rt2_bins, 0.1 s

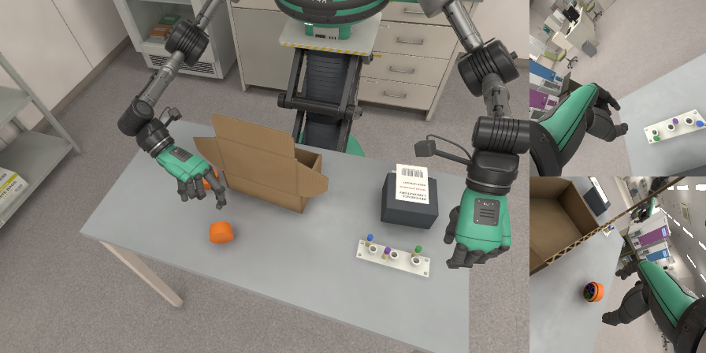R 654 -123 134, 37 17 -91, -5 99 16, 81, tips 15 -1 124, 23 95 127, 6 95 125, -10 40 66, -22 39 60. L 630 383 162, -1 0 -100, -99 -13 1, 17, tips 15 -24 125, 15 -69 125, 6 -44 74, -10 -40 66, -21 -39 60. Base. Camera 958 206 747, -53 -28 -80, -35 93 -9

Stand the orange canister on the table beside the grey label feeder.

0 127 130 119 127 109 141 38 128 128 128 128 128 128 128 128 128 128 128 128 128 128 128 128 128 128 128 128 128 211 128 128 128 128 128 128 128 128 128 128 128 128 128 128 128 128 128 128
